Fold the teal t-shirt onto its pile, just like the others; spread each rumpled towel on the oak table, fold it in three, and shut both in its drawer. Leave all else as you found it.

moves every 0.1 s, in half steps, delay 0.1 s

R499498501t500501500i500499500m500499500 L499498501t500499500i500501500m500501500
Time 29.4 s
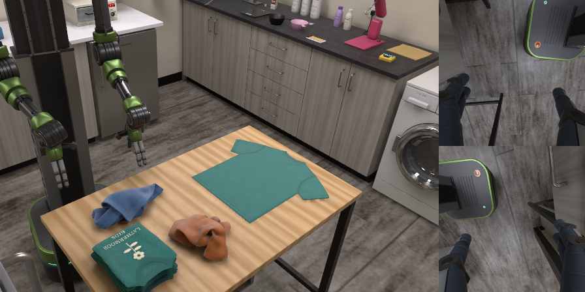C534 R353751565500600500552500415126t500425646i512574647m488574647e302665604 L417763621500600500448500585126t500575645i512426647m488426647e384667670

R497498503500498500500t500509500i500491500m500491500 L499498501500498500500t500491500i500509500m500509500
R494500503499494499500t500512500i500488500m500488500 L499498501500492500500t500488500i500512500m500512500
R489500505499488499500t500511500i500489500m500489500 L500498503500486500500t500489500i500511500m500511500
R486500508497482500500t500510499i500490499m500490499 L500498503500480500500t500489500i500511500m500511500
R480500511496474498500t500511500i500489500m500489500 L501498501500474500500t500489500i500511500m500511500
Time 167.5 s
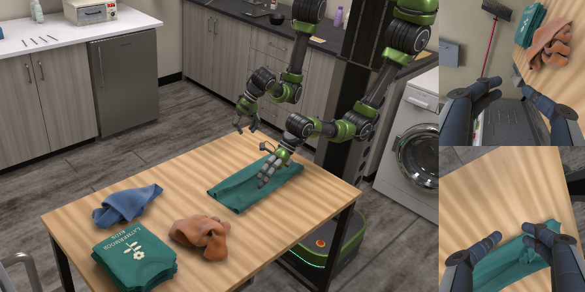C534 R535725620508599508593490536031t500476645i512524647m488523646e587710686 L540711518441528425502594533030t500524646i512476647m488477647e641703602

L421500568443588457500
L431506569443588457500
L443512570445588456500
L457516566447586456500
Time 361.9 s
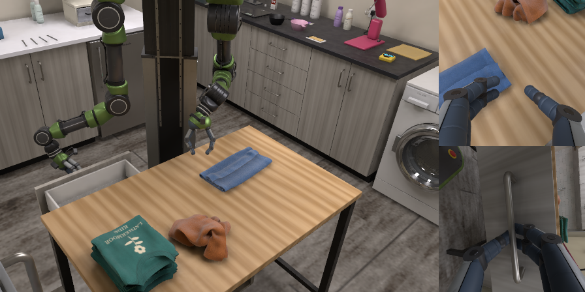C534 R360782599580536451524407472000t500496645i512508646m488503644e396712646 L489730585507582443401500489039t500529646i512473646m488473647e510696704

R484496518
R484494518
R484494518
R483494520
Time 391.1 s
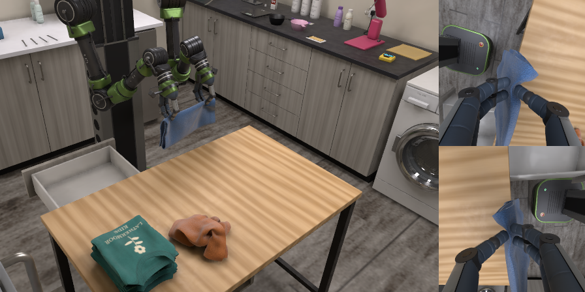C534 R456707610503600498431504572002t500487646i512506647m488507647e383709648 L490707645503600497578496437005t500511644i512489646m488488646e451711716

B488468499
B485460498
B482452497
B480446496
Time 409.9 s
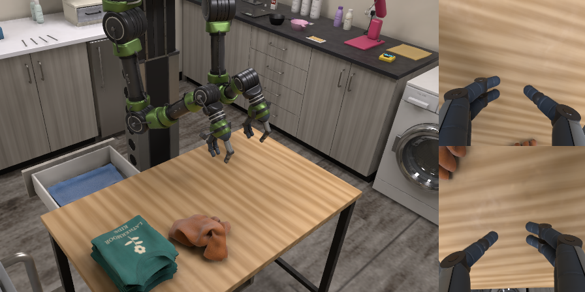C534 R508720564509600500437505578044t500469646i512530647m488530646e428712611 L543720600500600500579500438037t500527646i512473647m488474646e504712678

R475506483505538463500
R475506483508538464500
R474504481512538466500
R472502482514540467500
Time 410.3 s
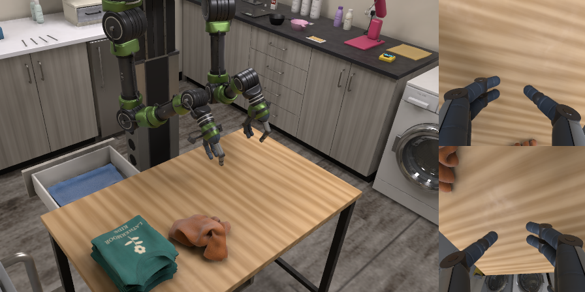C534 R504722561528596500457513589044t500469646i512530647m488530646e418712616 L543720600500600500579500438037t500527646i512473647m488474646e504712678

R472502482515540469500
R472502482517540470500
R475502483518540472500
R474502481519542474500
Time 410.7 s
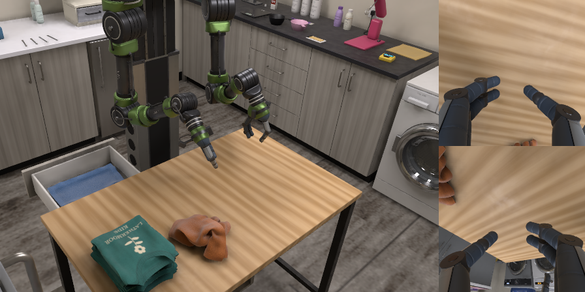C534 R501722558544590500479510597044t500469646i512530647m488530646e411712621 L543720600500600500579500438037t500527646i512473647m488474646e504712678

R474504481521542477500
R474504481523542476500
R474506481524542478500
R473506480524542478500
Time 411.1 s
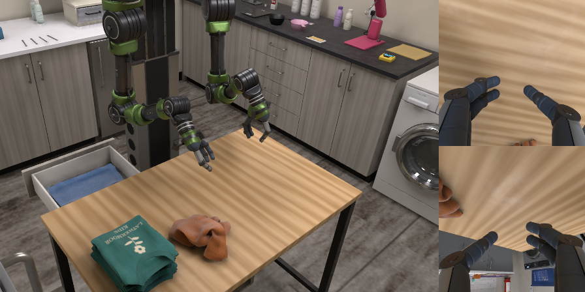C534 R497723555556583499503500600044t500469646i512530647m488530646e407712624 L543720600500600500579500438037t500527646i512473647m488474646e504712678

R471508481522542479500
R471512481522542479500
R471512481522542479500
R473514480522542479500
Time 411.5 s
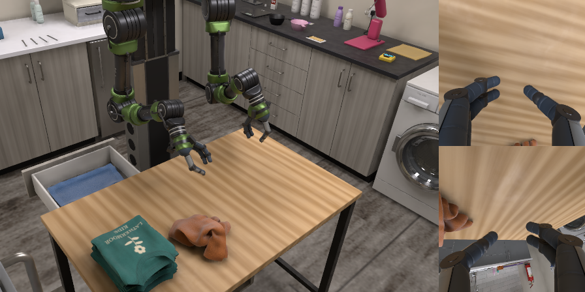C534 R493724551565576495524485596044t500469646i512530647m488530646e405711628 L543720600500600500579500438037t500527646i512473647m488474646e504712678

R472514478522542479500
R472514478522542479500
R472514478521542477500
R473514480521542477500
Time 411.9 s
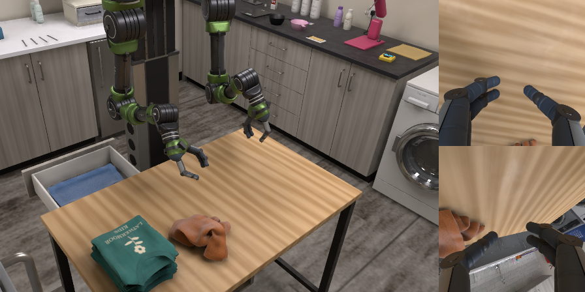C534 R489726547572569488543470585044t500469646i512530647m488530646e404710631 L543720600500600500579500438037t500527646i512473647m488474646e504712678

R474514478521542477500
R473514477521542477500
R474516478521542477500
R474516478521542477500
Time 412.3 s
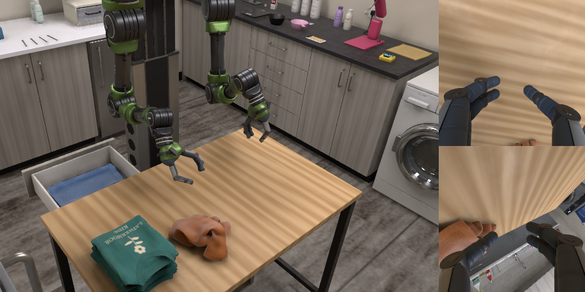C534 R485728543576561479556455569044t500469646i512530647m488530646e403710635 L543720600500600500579500438037t500527646i512473647m488474646e504712678

R477514479522542479500
R479512478522542479500
R480512477523542480500
R480512477523542480500
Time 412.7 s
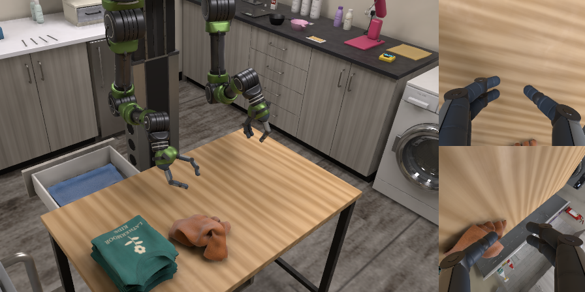C534 R481731540577555468563440549044t500469646i512530647m488530646e404709637 L543720600500600500579500438037t500527646i512473647m488474646e504712678

R482510476524542482500
R484510475527542483500
R484510475528542484500
R484510475529542486500
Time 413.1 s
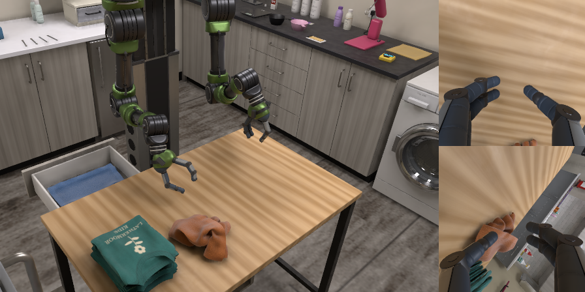C534 R479732535574553458565428525044t500469646i512530647m488530646e405710636 L543720600500600500579500438037t500527646i512473647m488474646e504712678

R484510475529542486500
R484512472529542486500
R484514472528542489500
R486514471528542489500
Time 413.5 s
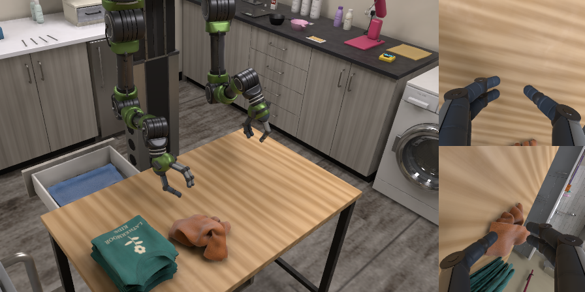C534 R476734531567554450562421498044t500469646i512530647m488530646e408711632 L543720600500600500579500438037t500527646i512473647m488474646e504712678

R486514471528542492500
R488516470528542492500
R488520470526544493500
R489522469522546493500
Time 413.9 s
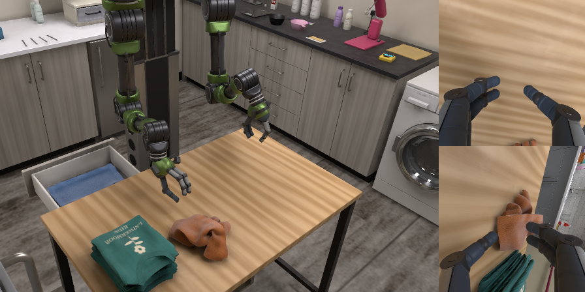C534 R474737526558559444554421472044t500469646i512530647m488530646e411712626 L543720600500600500579500438037t500527646i512473647m488474646e504712678

R491526470517546494500
R494526468513546494500
R496528464511546495500
R501528464511542495500
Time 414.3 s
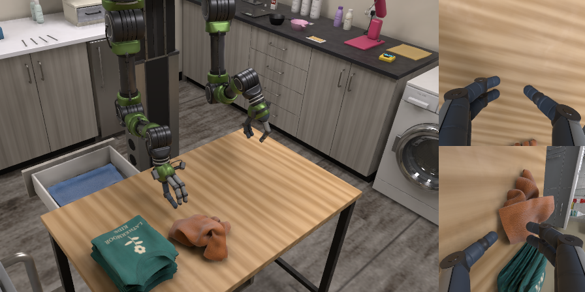C534 R472741520545563437542423452044t500469646i512530647m488530646e414712621 L543720600500600500579500438037t500527646i512473647m488474646e504712678

R502528466511538498500
R505522471508530497500
R505518478506522498500
R503510486504514500500
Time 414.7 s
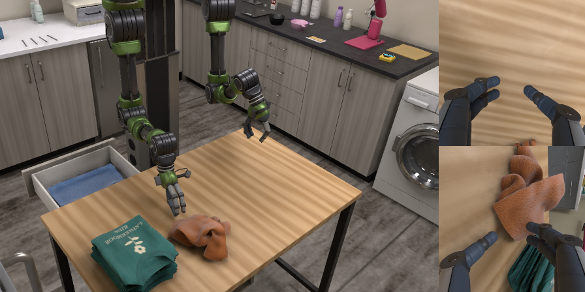C534 R472746514533566433530425441044t500469646i512530647m488530646e417712616 L543720600500600500579500438037t500527646i512473647m488474646e504712678

hold
hold
hold
hold
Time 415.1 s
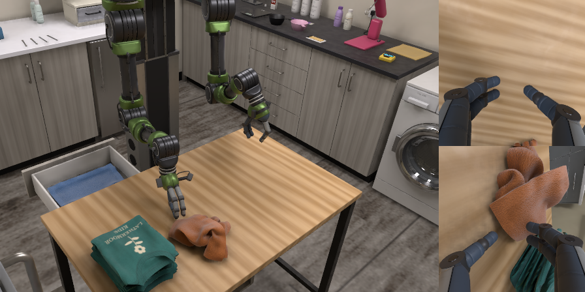C534 R473747513530567432527426438044t500469646i512530647m488530646e418712614 L543720600500600500579500438037t500527646i512473647m488474646e504712678

R501496497t500496500i500504500m500504500
R500494493t500487500i500512500m500513500
R501492490t500485500i500515500m500515500
R501494490
R501494490
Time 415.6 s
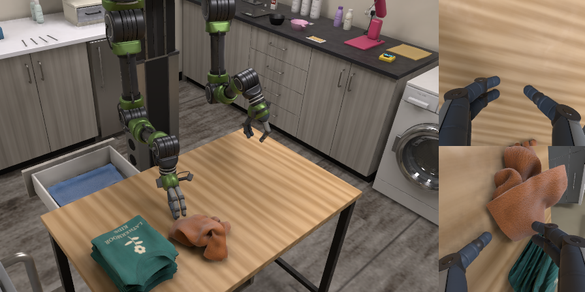C534 R473746512530567432527426438067t500457646i512541647m488542647e419712613 L543720600500600500579500438037t500527646i512473647m488474646e504712678

R501494490
R502494489t500498500
R504494488497500499500
R504494488
